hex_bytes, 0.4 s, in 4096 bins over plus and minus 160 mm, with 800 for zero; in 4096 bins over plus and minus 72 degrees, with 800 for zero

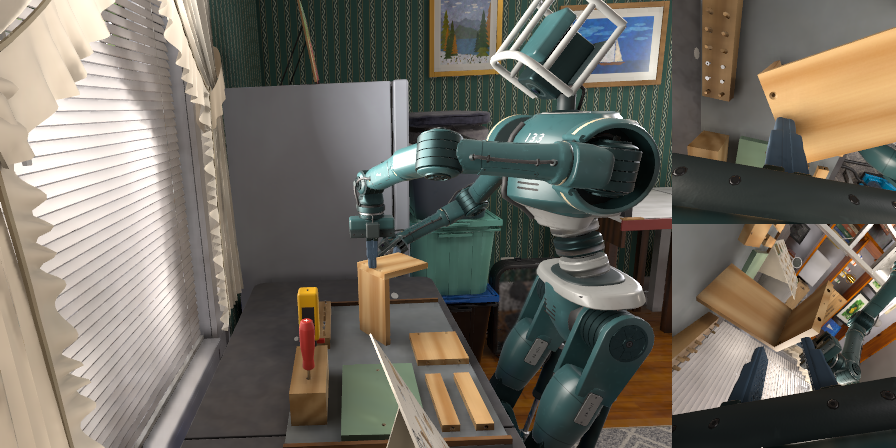R 139 450 1380, -14 -4 -99, 77 -63 -8, 40. L 76 391 1189, -1 100 0, 100 1 1, 0. Base. Camera 1351, -1 23 97, 100 4 0

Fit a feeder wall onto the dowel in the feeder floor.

70761C88E6D0A5D5A9A3E800800800800800800FFF800800800
